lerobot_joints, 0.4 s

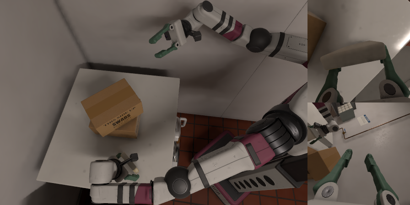R joints 91 -13 35 100 -61 61, 503 289 1223, -18 98 12, 57 0 82, 36. L joints 15 77 31 -98 99 -137, 314 596 896, 3 -29 -96, -100 -9 0, 100. Torso joints 724. Camera 141 561 1700, 38 -26 -89, -60 -80 -3
{"right_j1.pos": 91.1, "right_j2.pos": -12.7, "right_j3.pos": 35.4, "right_j4.pos": 100.3, "right_j5.pos": -61.3, "right_j6.pos": 60.7, "right_grip.pos": 36, "left_j1.pos": 15.4, "left_j2.pos": 76.6, "left_j3.pos": 30.9, "left_j4.pos": -97.6, "left_j5.pos": 99.1, "left_j6.pos": -136.7, "left_grip.pos": 100, "t1.pos": 723.6}

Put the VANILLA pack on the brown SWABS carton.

{"right_j1.pos": 91.0, "right_j2.pos": -12.7, "right_j3.pos": 35.5, "right_j4.pos": 100.3, "right_j5.pos": -61.3, "right_j6.pos": 60.8, "right_grip.pos": 36, "left_j1.pos": 14.2, "left_j2.pos": 76.6, "left_j3.pos": 32.6, "left_j4.pos": -96.6, "left_j5.pos": 98.6, "left_j6.pos": -135.6, "left_grip.pos": 100, "t1.pos": 723.6}
